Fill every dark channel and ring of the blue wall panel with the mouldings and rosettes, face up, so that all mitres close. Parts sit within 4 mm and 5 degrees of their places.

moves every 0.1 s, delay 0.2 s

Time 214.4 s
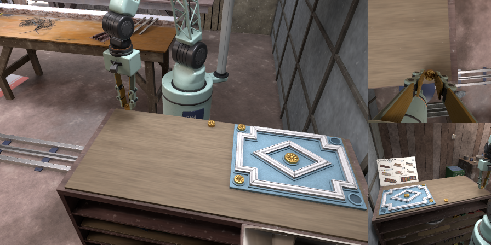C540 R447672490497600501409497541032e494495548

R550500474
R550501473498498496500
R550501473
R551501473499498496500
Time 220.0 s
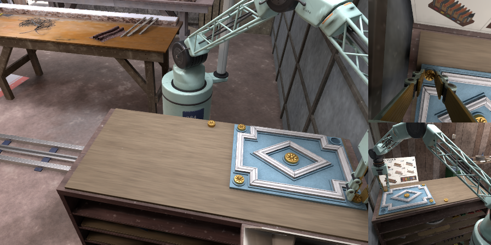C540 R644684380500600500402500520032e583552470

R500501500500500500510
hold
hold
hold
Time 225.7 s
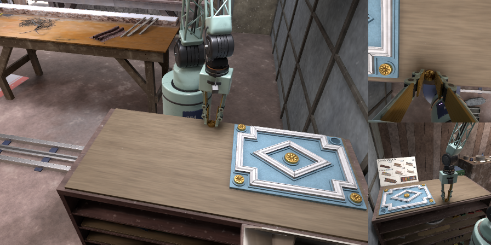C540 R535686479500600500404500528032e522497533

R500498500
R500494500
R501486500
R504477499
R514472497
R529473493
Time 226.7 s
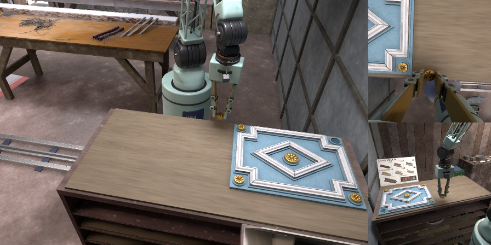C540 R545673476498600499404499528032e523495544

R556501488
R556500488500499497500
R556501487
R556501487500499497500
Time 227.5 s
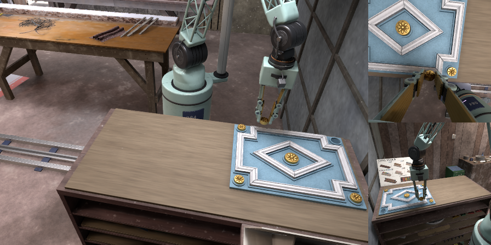C540 R590672466497600500403498525032e544501531

R556501488500499498500
R556501488
R556501487
R556501487499499497500
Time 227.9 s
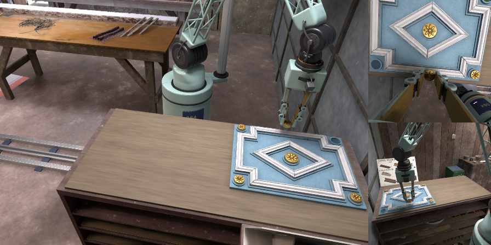C540 R615672460498600500403498523032e560508523

R556502488
R556502488499499498500
R554503488500499498500
R551505488500498498500
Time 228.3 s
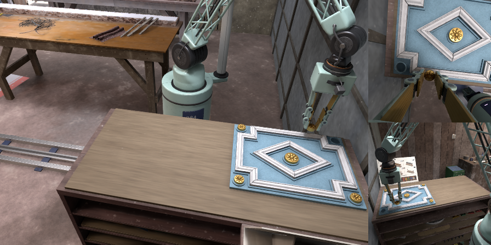C540 R638672455498600500402498522032e574515518

R541510490
R528515494
R515516497
R506511498
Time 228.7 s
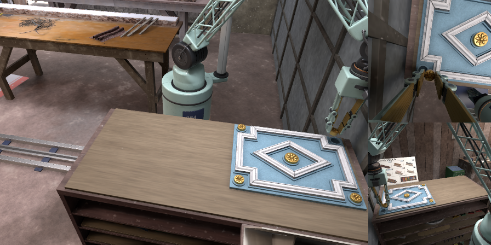C540 R656674450498600501402498520032e585523512

R501505499
R500502500
hold
hold
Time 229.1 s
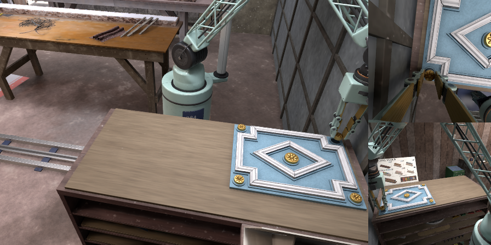C540 R659678450500600500402500520032e586524512

hold
R500501500
R500504500
R500506500
R500506500
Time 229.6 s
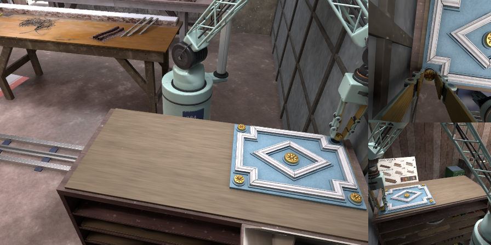C540 R659678450500600500402500520032e586524512

R500506501
R500506500
R500506500
R500505500
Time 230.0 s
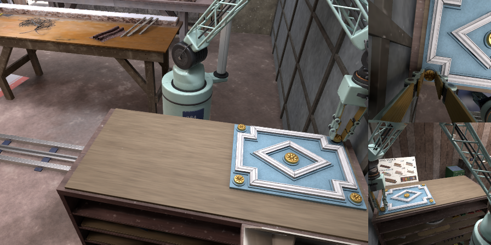C540 R659681450500600500402500520032e587525511

R500506500
R500505500
R500503500
R500500500
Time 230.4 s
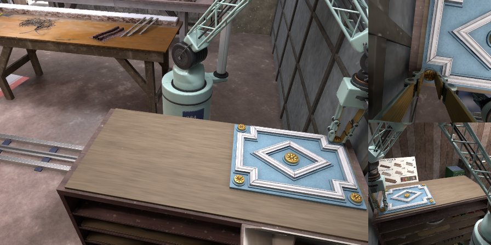C540 R659683450500600500402500520032e588526510

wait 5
R500500500500500500510
hold
hold
hold
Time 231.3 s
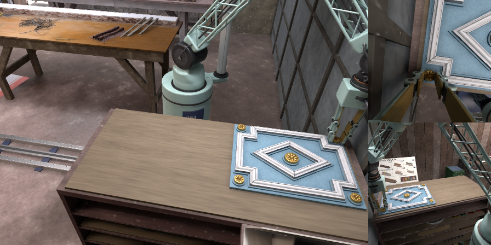C540 R659684450500600500402500520034e588526510

R500499500
R500496500
R500492500
R500483500
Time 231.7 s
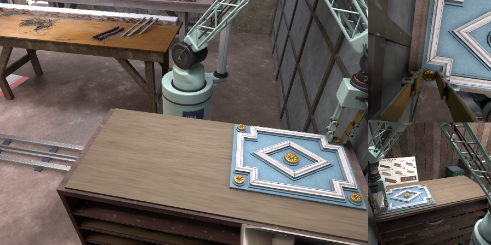C540 R659683450500600500402500520043e588526510

R500475500
R499464499
R498456499
R495451498
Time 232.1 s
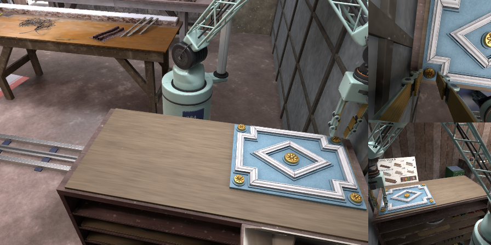C540 R659675450500600500402500520043e586524512

R492452496
R485457492
R477463489
R472478487
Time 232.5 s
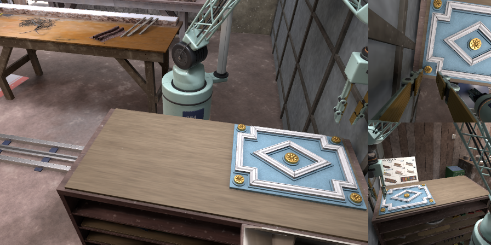C540 R656656448500600500402501520043e578517517

R473492486
R479501489
R485501492
hold
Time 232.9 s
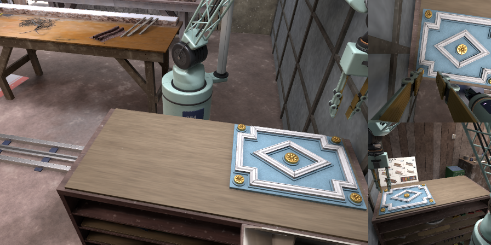C540 R645648443501600500402501520043e569513518

hold
R500501500
hold
hold
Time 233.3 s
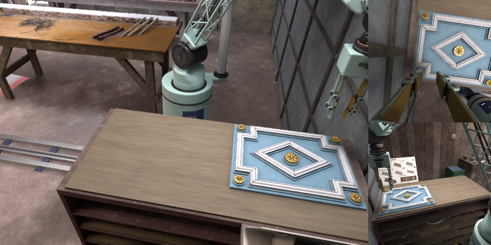C540 R643648442500600500402500520043e568512518

hold
hold
hold
hold
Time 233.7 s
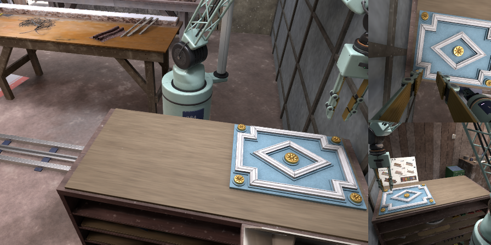C540 R643648442500600500402500520043e568512518

hold
hold
hold
hold
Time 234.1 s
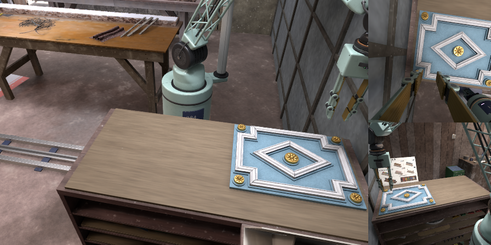C540 R643648442500600500402500520043e568512518

done
